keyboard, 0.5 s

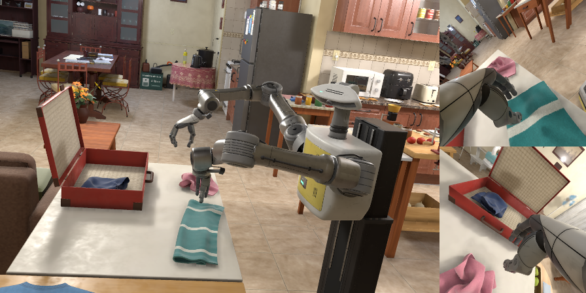R -111 571 1870, 0 100 0, -99 0 -11, 44, tips 14 21 134, 25 81 135, 7 81 135, -11 81 131. L 8 705 1600, -1 100 -1, -8 -1 -100, 39, tips 14 -23 134, 25 -78 135, 7 -78 135, -11 -79 131. Base. Camera 762, 3 29 96, 99 -11 0

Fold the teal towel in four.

R> x1 L> d1 f13
